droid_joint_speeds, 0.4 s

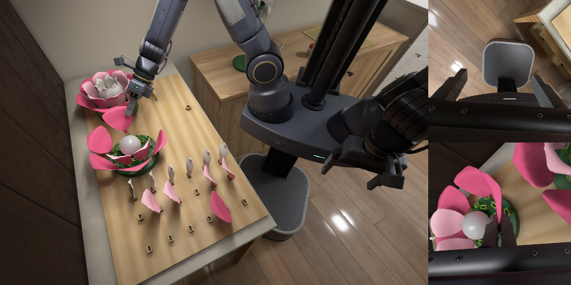R joints 71 16 -5 115 84 31 -82, 287 -593 138, 63 -23 -74, -75 -41 -51, 4. L joints -32 14 -2 127 -22 51 45, 301 100 203, 0 0 -100, 0 -100 0, 100. Torso joints 570. Base. Camera 666 -121 684, -55 -22 -80, -39 92 2

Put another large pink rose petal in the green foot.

[0.01, 0.06, 0.01, 0.00, 0.10, 0.00, -0.12, 0.95, 0.00, 0.00, 0.00, 0.00, 0.00, 0.00, 0.00, 0.09, 0.000, 0.000, 0.000, 0.000]
